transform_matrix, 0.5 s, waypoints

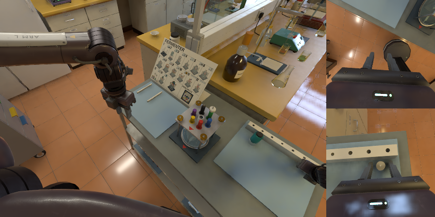R 531 -543 31, 51 -27 -82, -48 -88 -1, 45. L 430 277 272, 0 0 -100, -19 -98 0, 37. Base. Camera 128 21 750, 60 19 -78, 29 -96 0
right matrix: 0.716 -0.477 0.510 0.531 -0.392 -0.879 -0.272 -0.543 0.577 -0.005 -0.816 0.031; gripper: 0.045
left matrix: 0.982 -0.187 0.001 0.430 -0.187 -0.982 -0.003 0.277 0.002 0.002 -1.000 0.272; gripper: 0.037
base: 0.000 0.000 0.000

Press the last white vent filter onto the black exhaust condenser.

right matrix: 0.716 -0.477 0.509 0.531 -0.391 -0.879 -0.272 -0.543 0.578 -0.004 -0.816 0.031; gripper: 0.000
left matrix: 0.982 -0.187 0.001 0.430 -0.187 -0.982 -0.004 0.277 0.001 0.004 -1.000 0.272
